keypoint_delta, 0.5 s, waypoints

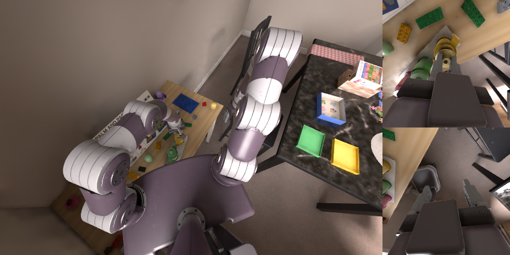R 240 692 430, 0 100 0, 95 0 32, 80. L -84 789 379, 3 100 7, 95 -5 32, 21. Base. Camera 940, 0 89 46, 100 0 0

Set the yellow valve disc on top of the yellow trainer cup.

R500500500500500500500500500 L495510485489494524529495538 B500500500
